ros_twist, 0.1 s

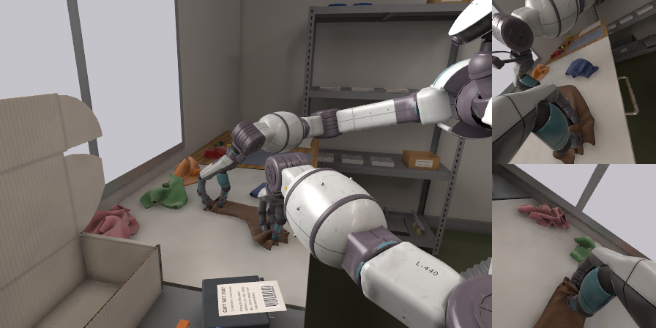R 852 -15 822, -3 1 -100, 100 0 -3, 17, tips 22 39 153, 29 77 155, 6 77 155. L 634 122 823, 1 -2 -100, -51 86 -2, 18, tips 21 -37 153, 30 -76 154, 6 -75 154. Base. Camera 539 893 1273, 21 -93 -31, -97 -23 1

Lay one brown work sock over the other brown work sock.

right_twist: {linear: {x: -0.012, y: 0.003, z: 0.000}, angular: {x: 0.00, y: 0.00, z: 0.00}}
right_gripper: {position: 0.011}
right_thumb: {thumb_x: 0.001, thumb_y: 0.010, thumb_z: 0.000}
right_index: {index_x: 0.000, index_y: -0.014, index_z: 0.001}
right_middle: {middle_x: 0.000, middle_y: -0.015, middle_z: 0.001}
left_twist: {linear: {x: 0.011, y: -0.010, z: 0.001}, angular: {x: 0.00, y: 0.00, z: 0.00}}
left_gripper: {position: 0.011}
left_thumb: {thumb_x: 0.000, thumb_y: -0.013, thumb_z: 0.002}
left_index: {index_x: 0.000, index_y: 0.011, index_z: 0.000}
left_middle: {middle_x: 0.000, middle_y: 0.011, middle_z: 0.000}
cmd_vel: {linear: {x: 0.000, y: 0.000}, angular: {z: 0.00}}
